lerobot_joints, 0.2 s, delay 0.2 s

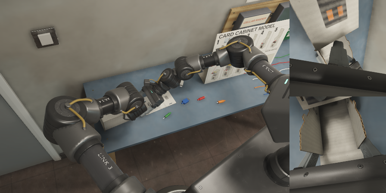R joints 75 25 -110 84 -20 9 -114, 569 -27 16, 11 71 -69, 99 -15 0, 82. L joints 92 12 -114 104 -52 -36 50, 573 37 87, 53 -21 -82, 65 -52 55, 0. Torso joints 803. Camera 111 332 979, 42 -36 -83, -58 -82 6
{"right_j1.pos": 75.3, "right_j2.pos": 25.1, "right_j3.pos": -109.9, "right_j4.pos": 83.7, "right_j5.pos": -20.3, "right_j6.pos": 8.6, "right_j7.pos": -113.6, "right_grip.pos": 75, "left_j1.pos": 91.8, "left_j2.pos": 12.1, "left_j3.pos": -114.3, "left_j4.pos": 104.2, "left_j5.pos": -52.2, "left_j6.pos": -36.4, "left_j7.pos": 50.0, "left_grip.pos": 0, "t1.pos": 803.3}

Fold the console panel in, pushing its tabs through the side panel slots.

{"right_j1.pos": 75.5, "right_j2.pos": 25.1, "right_j3.pos": -109.9, "right_j4.pos": 83.8, "right_j5.pos": -20.5, "right_j6.pos": 8.7, "right_j7.pos": -113.4, "right_grip.pos": 71, "left_j1.pos": 91.8, "left_j2.pos": 12.5, "left_j3.pos": -115.6, "left_j4.pos": 104.1, "left_j5.pos": -50.4, "left_j6.pos": -36.3, "left_j7.pos": 49.1, "left_grip.pos": 2, "t1.pos": 801.1}
